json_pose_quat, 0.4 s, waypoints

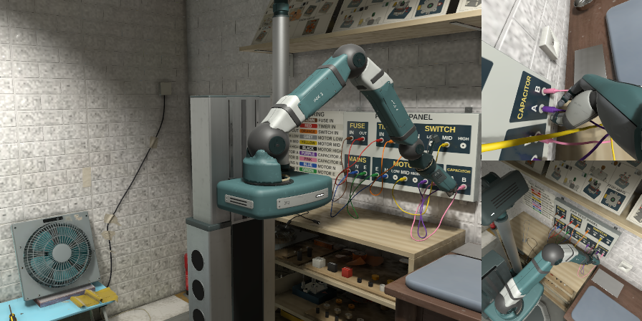R 261 653 160, -30 86 -42, 80 -1 -61, 8, tips 15 31 124, 15 65 126, 6 44 74. Base. Camera 899 -829 457, -75 65 -14, 66 75 -1
{"arm": {"position": [0.261, 0.653, 0.160], "rotation": [0.524, -0.699, -0.468, -0.135], "gripper": 0.008, "thumb": [0.015, 0.031, 0.124], "index": [0.015, 0.065, 0.126], "middle": [0.006, 0.044, 0.074]}, "base": [0.000, 0.000, 0.000]}

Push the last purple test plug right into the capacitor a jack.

{"arm": {"position": [0.261, 0.654, 0.160], "gripper": 0.000, "thumb": [0.015, 0.035, 0.124], "index": [0.016, 0.057, 0.125]}, "base": [0.000, 0.000, 0.001]}
